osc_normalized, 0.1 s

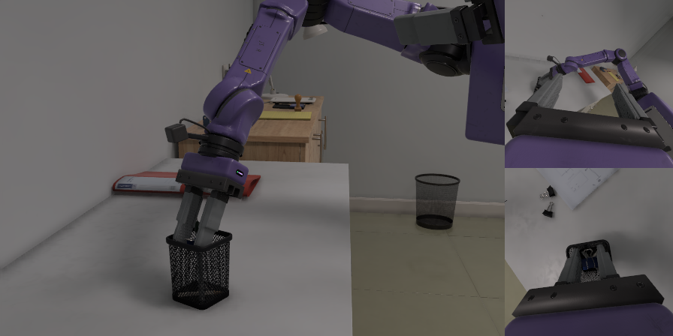R 627 -271 832, 46 15 -88, 31 -95 0, 31. L 514 53 1149, -8 -99 -7, -91 4 42, 94. Camera 1019 423 1119, -57 -79 -22, -81 59 0

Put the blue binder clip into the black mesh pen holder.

[-0.002, 0.002, -0.001, 0.000, 0.000, 0.000, 0.01, 0.000, 0.000, 0.000, 0.000, 0.000, 0.000, -1.00]
